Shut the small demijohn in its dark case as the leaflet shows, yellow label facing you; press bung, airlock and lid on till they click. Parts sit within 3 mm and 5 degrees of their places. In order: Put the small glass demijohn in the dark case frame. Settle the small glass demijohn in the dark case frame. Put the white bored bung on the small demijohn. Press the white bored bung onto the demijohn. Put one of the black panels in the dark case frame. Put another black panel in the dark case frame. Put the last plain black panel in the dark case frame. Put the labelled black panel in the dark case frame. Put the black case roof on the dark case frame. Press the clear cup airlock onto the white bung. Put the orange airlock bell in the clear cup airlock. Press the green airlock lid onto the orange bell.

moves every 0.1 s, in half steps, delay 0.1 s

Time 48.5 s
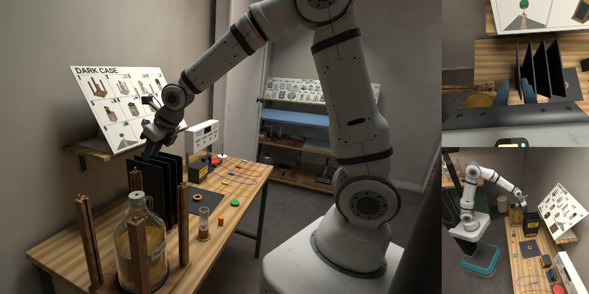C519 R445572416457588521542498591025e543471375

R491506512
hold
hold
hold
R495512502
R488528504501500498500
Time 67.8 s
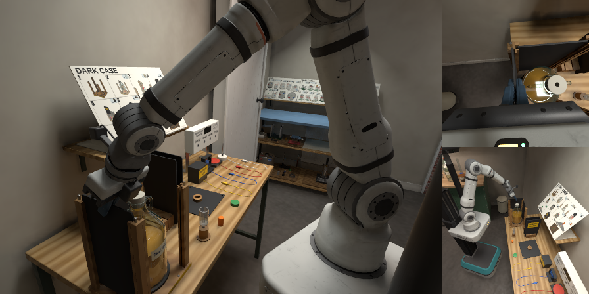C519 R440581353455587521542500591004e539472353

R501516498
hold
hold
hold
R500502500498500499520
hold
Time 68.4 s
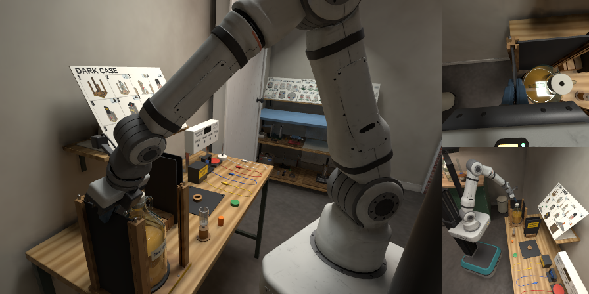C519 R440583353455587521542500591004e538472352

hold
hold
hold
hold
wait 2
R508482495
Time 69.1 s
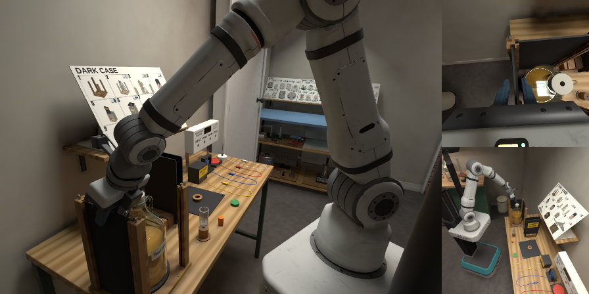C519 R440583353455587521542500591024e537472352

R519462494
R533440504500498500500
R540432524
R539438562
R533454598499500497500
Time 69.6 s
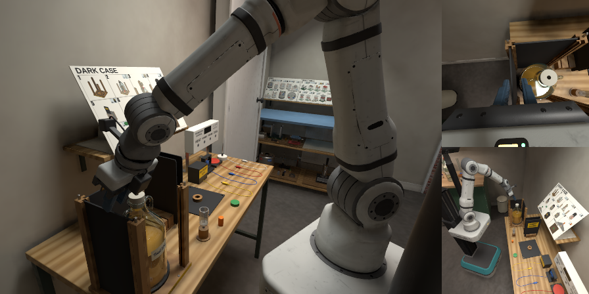C519 R447571356455587520541500591024e552466356

R521476624499502497500
R514492632
R509502634501504498500
R506506635
R504510634503504499500
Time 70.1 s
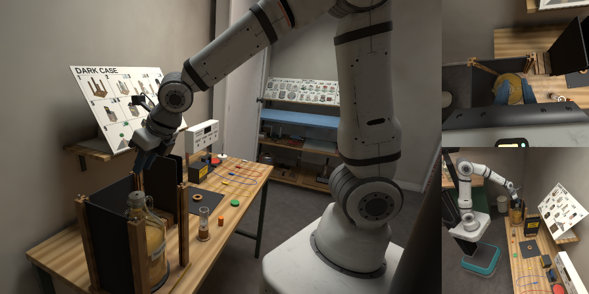C519 R452567388456588520542501591024e555466364

R503512634
R504516630502502501500
R504520625501500503500
R501522610
R500520590504500501500
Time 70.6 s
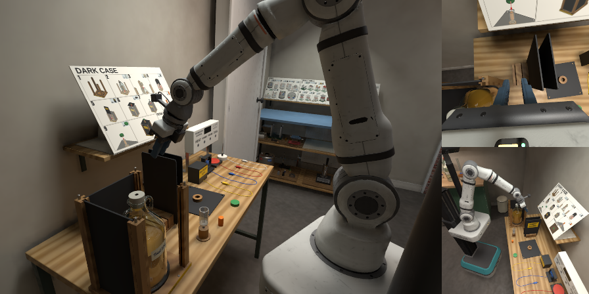C519 R452571421456587520543501590024e548469376

R499516564504500501500
R501512541
R500506522
hold
hold
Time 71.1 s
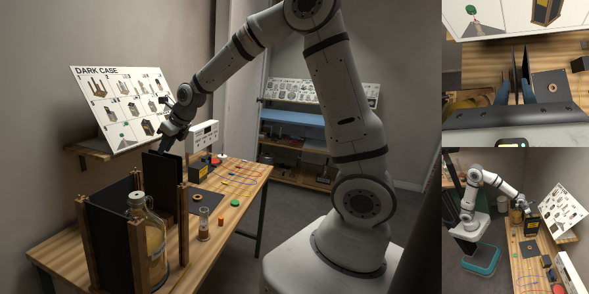C519 R452574434455587521543500590024e545471381

hold
R493512502500498500500
R483526506
R477538509
R476540508502500501500
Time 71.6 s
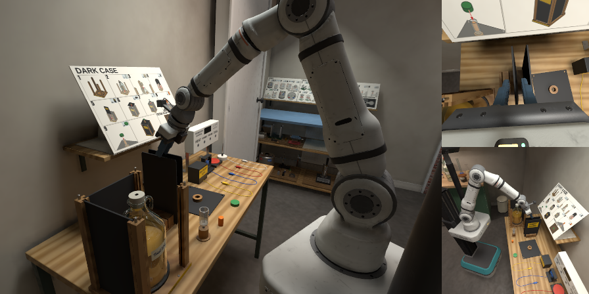C519 R449579435455587521542500591024e541474383

R480534507
R483526506
R490514503500498500500
hold
hold
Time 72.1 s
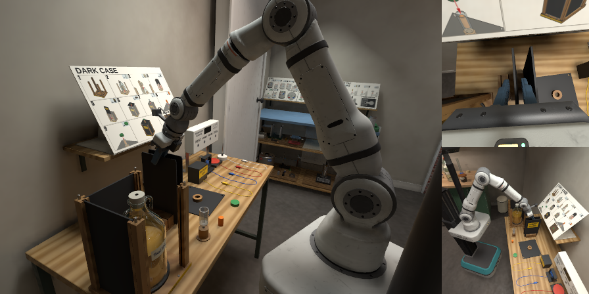C519 R445584436454586521541500591024e536477386

R502500501500500500476
hold
R500500500
hold
hold
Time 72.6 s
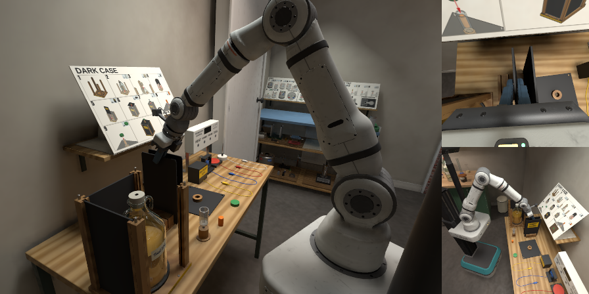C519 R446584436454587521541500591004e536477386

hold
hold
hold
R505480498
R510456495
R515422493
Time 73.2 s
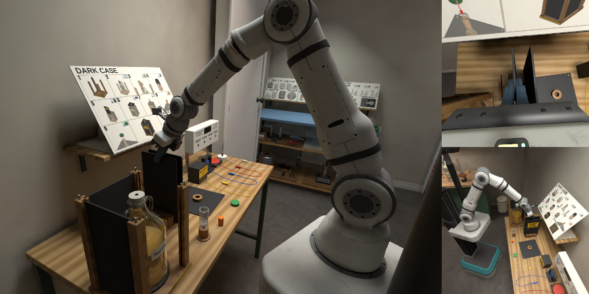C519 R446581436454587521541500591004e538475385

R515398493
R515378493
R515368493
R514364492
R512364492
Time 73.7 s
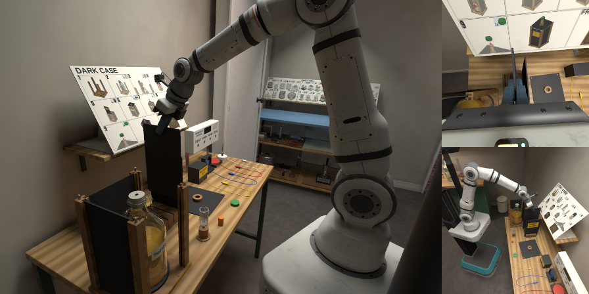C519 R451550434455587521541500591004e552468376

R509366486
R510368474500502500500
R511380449
R512392423500504500500
R512404406
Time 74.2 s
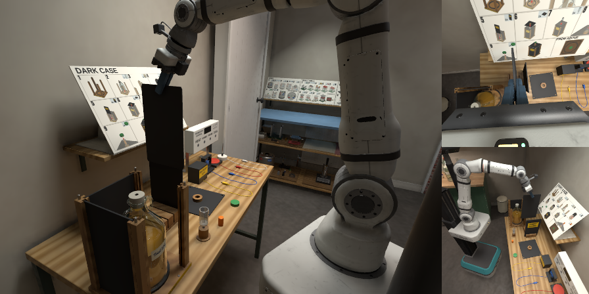C519 R454517423455587522543500590004e563464368

R512416395499502502500
R510438388
R510462388
R507496404500496500500
R504526427
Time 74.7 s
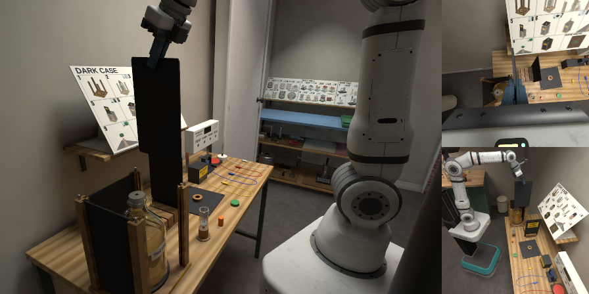C519 R457504396455586522543499590004e573462361

R503540458
R502536484
R499520497
hold
hold
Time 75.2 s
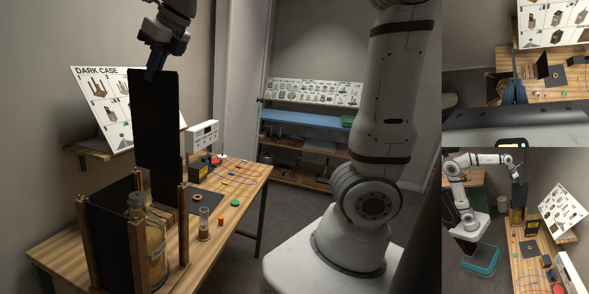C519 R457511391455587522543500591004e575462360

hold
R503508499
R504518500499498502500
R504526500
R503528499
R500528500
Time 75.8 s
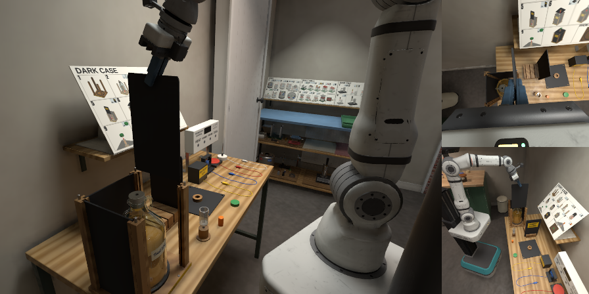C519 R458515391454586521542500591004e576462360

R500524500
R502514501
hold
hold
R500530500
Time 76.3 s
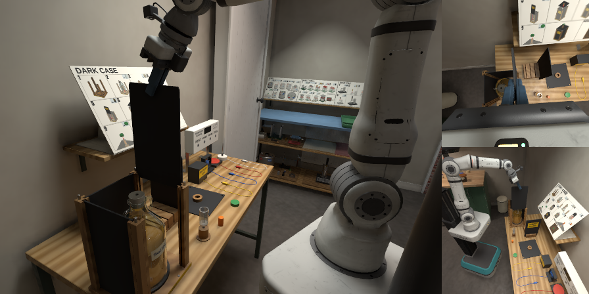C519 R458519391454586521542500591004e576462360

R500564500
R500594500
R501602498
R501608498
R501610498
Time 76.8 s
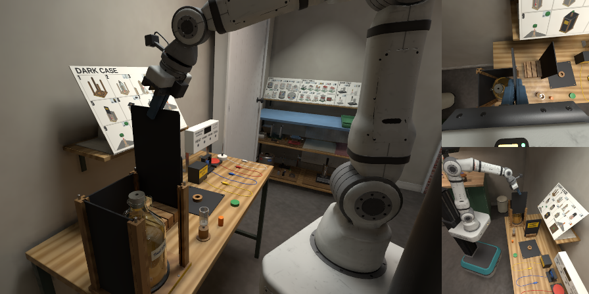C519 R458539391454586521542500591004e572463361

R500612500
R501612498
R501608498
R501602498
R501588498
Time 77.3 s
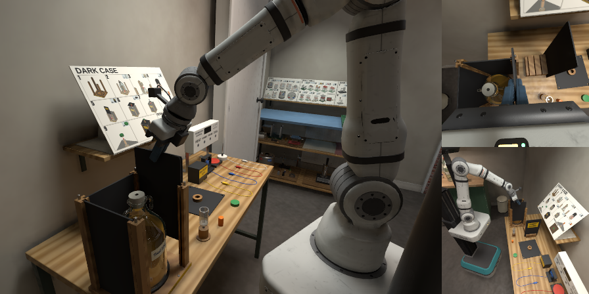C519 R458568391454586522542500591004e558465363

R501572498
R501550498498498499500
R501534496
R501516498
hold
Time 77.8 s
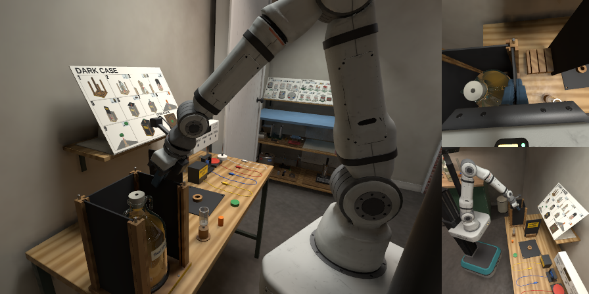C519 R458583391454586521542500591004e550467365

hold
R501502498498500499520
hold
hold
hold
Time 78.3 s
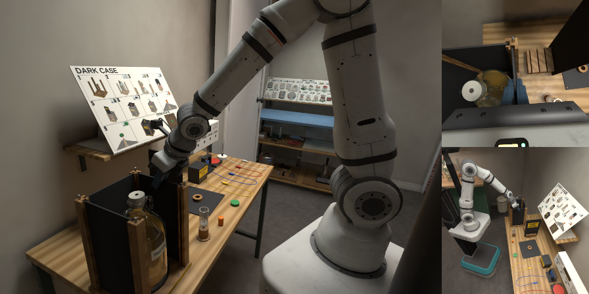C519 R458583391454586521542500591014e550467365

hold
hold
hold
hold
R510482495
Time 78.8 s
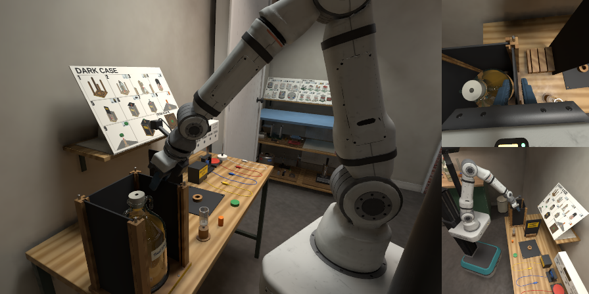C519 R458583391454587520542501591024e550467365

R520462493
R530438505501500498500
R532430527500502496500
R521440568497504490500
R505458605497506486500
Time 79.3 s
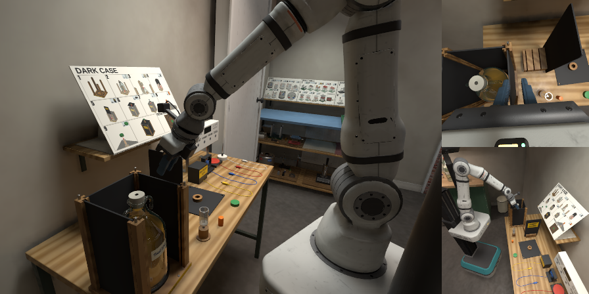C519 R464569396457588520543500590024e562464364

R484484627495504485500
R474504631495502485500
R471518628494502487500
R470522619495500490500
R472524603495498490500
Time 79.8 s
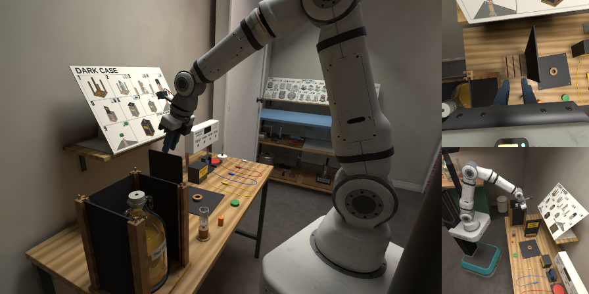C519 R458569428468594516544500590024e547470378

R476522585497498492500
R481516561498498495500
R490510539
R495504519
R500502506500500500500
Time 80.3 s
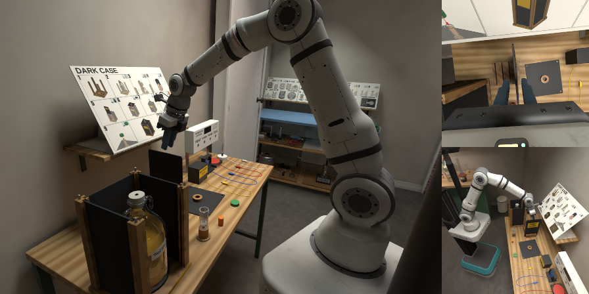C519 R453573443472595513543500590024e539476388

hold
hold
R496514500
R489528500
R486540503
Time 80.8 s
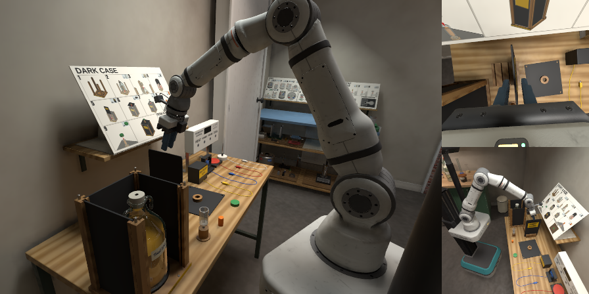C519 R452576443472595513543500590024e537477389

R486542503501498498500
R490538503
R491532501
R496516500
hold
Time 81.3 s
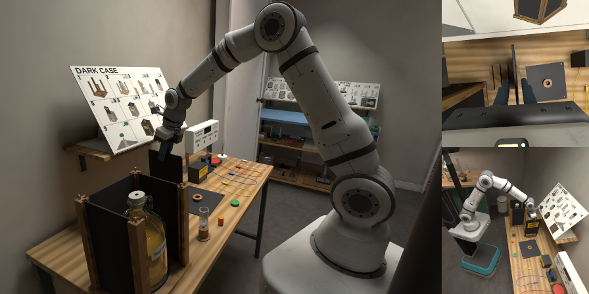C519 R450585444473595513542500591024e532481392

hold
R502500501500500500476
hold
R500500500
hold
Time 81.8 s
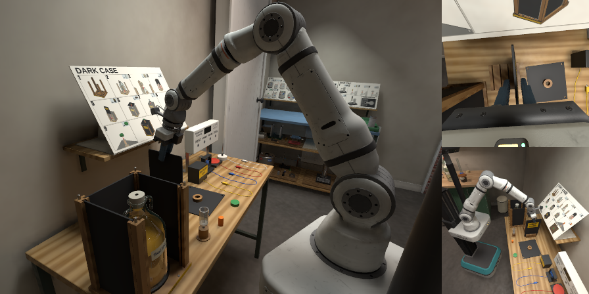C519 R450585444473595513542500591012e532481392

hold
hold
hold
hold
R505482498
R510458495
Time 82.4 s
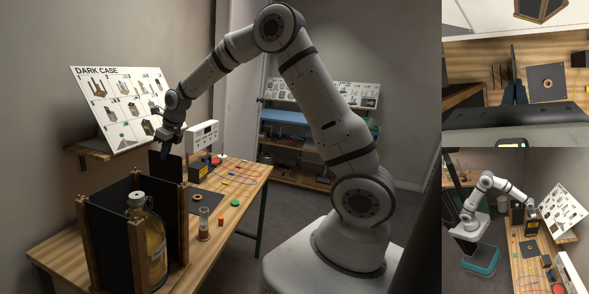C519 R450585444473595513542500591004e533480391

R513426494
R514402492
R516384487498504499500
R518376481496512499500
R520380469494526498500
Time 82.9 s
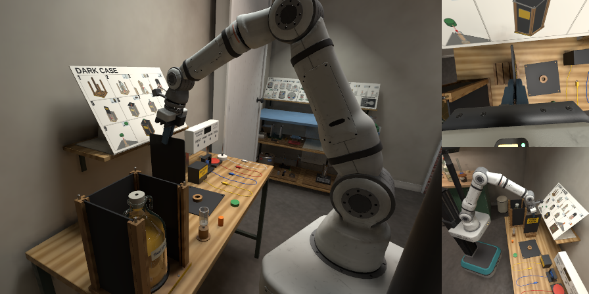C519 R454562441474596512544500590004e543473384

R520390458491540496500
R519400450489548494500
R518408447489552494500
R516412446489554494500
R517410444491554495500
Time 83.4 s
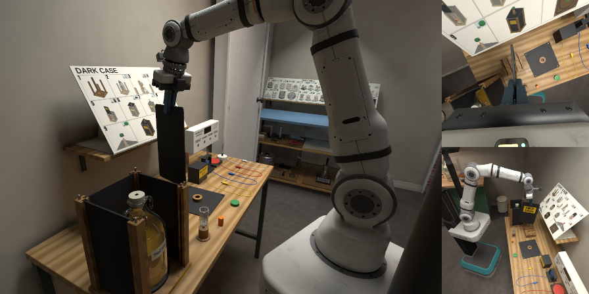C519 R459535430483598513575504567004e550469376

R517412438494554493500
R519416428497554492500
R518422415498554493500
R515430403500554494500
R514438390502554494500
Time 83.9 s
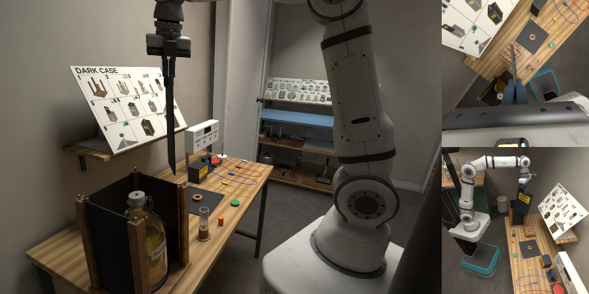C519 R464513411496599515597500524004e553467369

R513448381505552493500
R511458376508550497500
R509470375510548497500
R510488378513546499500
R509510386513542501500
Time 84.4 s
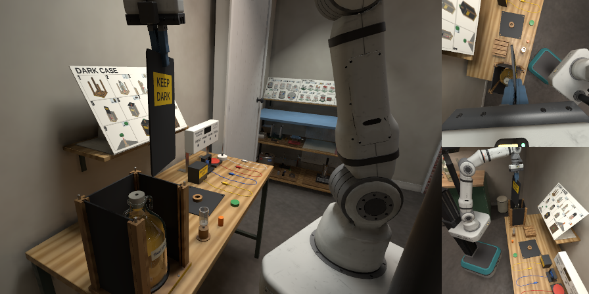C519 R468501381508597522598497479004e553466360

R507530409512532502500
R505540436508522501500
R503542465504512500500
R499536485500506500500
R501520498
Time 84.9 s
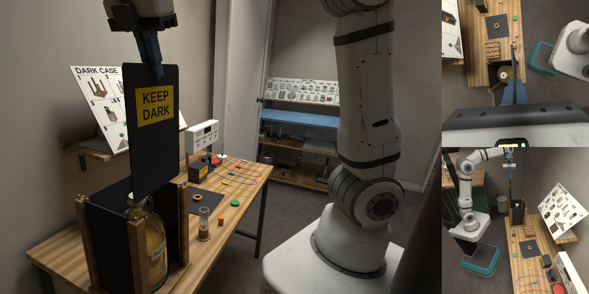C519 R469510363513595528591500458004e554466356

hold
hold
hold
R501508503501498498500
R505518504
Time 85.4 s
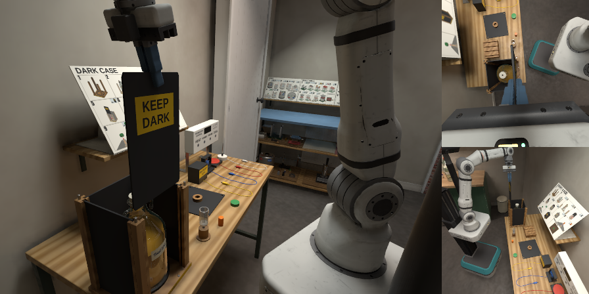C519 R469512363513595527591500457004e554466356

R505526504
R504526501
R502526501
R500522500501500498500
R500514500
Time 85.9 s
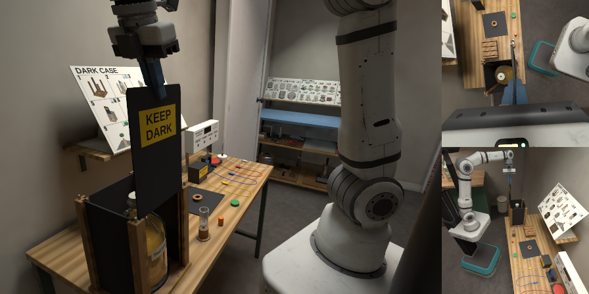C519 R470519364514595528591499458004e555466357

hold
hold
hold
R500530500
R500564500
R500592500
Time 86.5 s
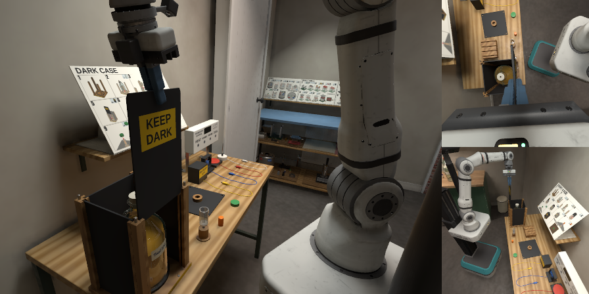C519 R470524364514595528591499458004e554466356

R500602500
R500608500
R500610500
R500610500
R500610500
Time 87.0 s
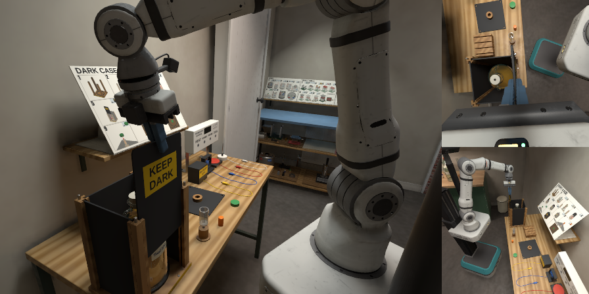C519 R470551364514595528591499458004e549467356

R500608500
R500604500
R501588498
R501570498
R500548500
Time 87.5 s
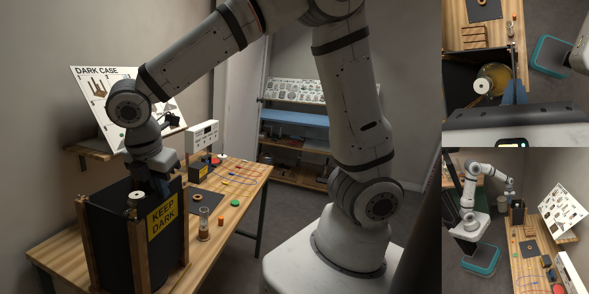C519 R470577364514595528591499458004e539471355

R500532500
R500514500
hold
hold
hold
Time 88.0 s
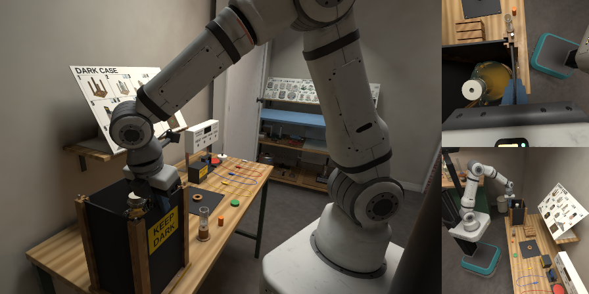C519 R470583364514595528591499458004e537472355

R500502500498500499520
hold
hold
hold
hold
hold
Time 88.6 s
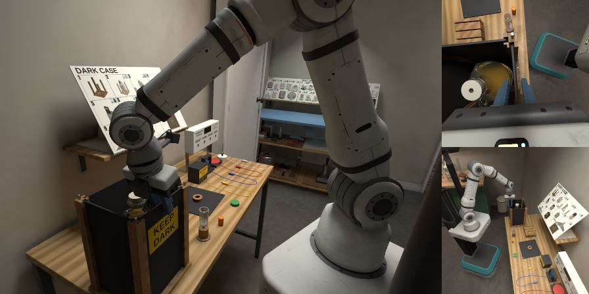C519 R470583364514595527591499458024e536472355

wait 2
R498482495
R494462493500498500500
R490440505497494501500
R487432527496490500504
R486436565492482503500
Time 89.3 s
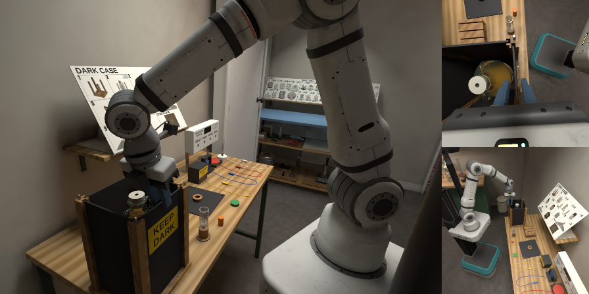C519 R468575364513595527592499460024e541470356

R488452598490476505517
R494482617492474505500
R501512622493474506530
R506534620497474507500
R510544619499474508537
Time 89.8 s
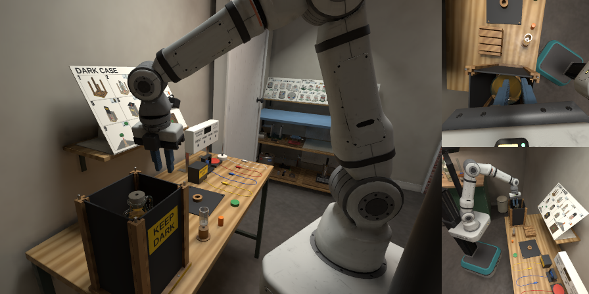C519 R466569391504598521598500480029e546469366

R514554615501472509500
R516564611503470510522
R520572604505468508500
R523580597508468507500
R523586590510466508500
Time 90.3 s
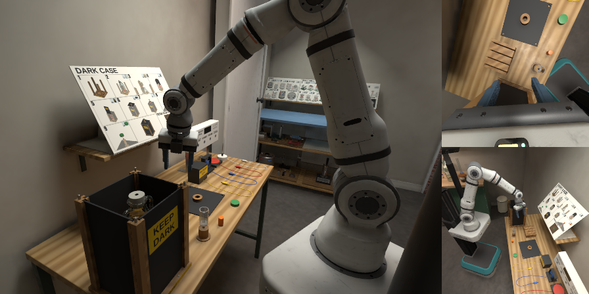C519 R470584420491597521599508507064e543472378

R525590587510466508500
R523586579509468510500
R522582572506468511500
R523582575509468510500
R526586583517468506500
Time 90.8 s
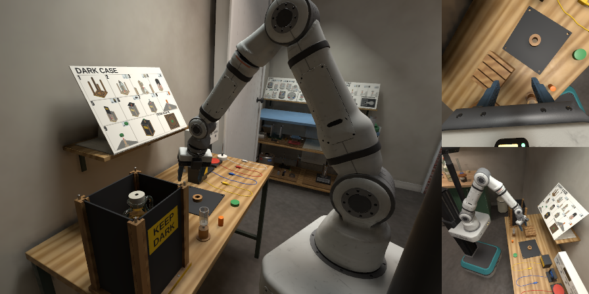C519 R476606441476594522592515536064e536480395

R527586587525470503500
R526584585528470500500
R524576578525474497500
R521564568523478496500
R517548551519484496500
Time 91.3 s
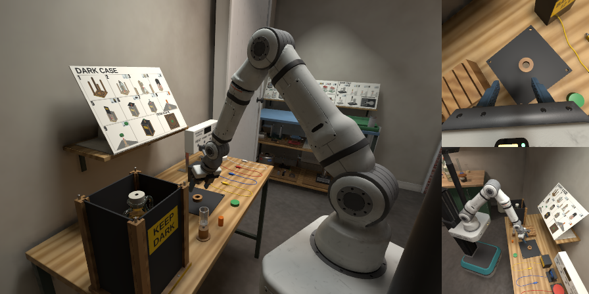C519 R481627462468589533579506560064e531494413

R512534535511488498500
R506520519506494500500
hold
hold
hold
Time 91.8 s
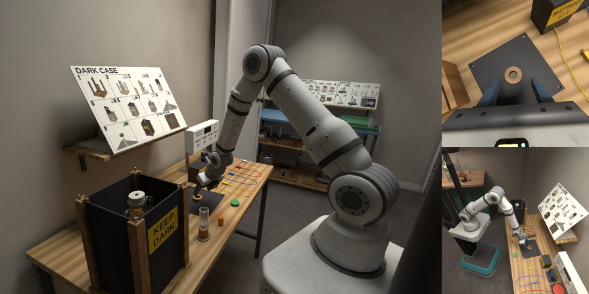C519 R483634469466586538575500566064e530499417

R499502502
R493512506501500498500
R488526510
R480536514
R478538517
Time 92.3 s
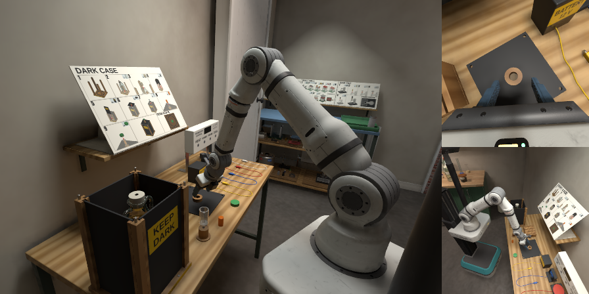C519 R482637470467586538575500566064e527503420

R482534514
R485528511
hold
R497504501
hold
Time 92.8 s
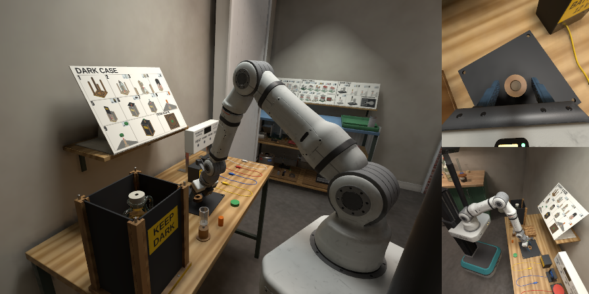C519 R478644473467587538575500566064e524509422

R500500500500500500466
hold
hold
hold
hold
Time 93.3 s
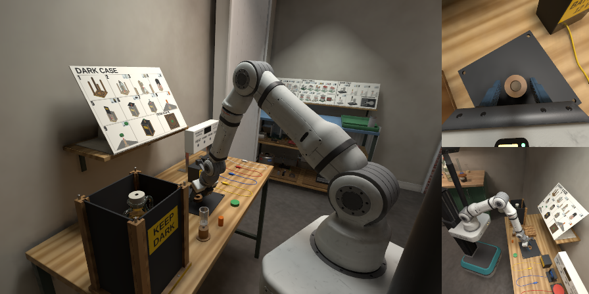C519 R478644473467587538575500566049e524509422

hold
hold
hold
hold
hold
R501480498
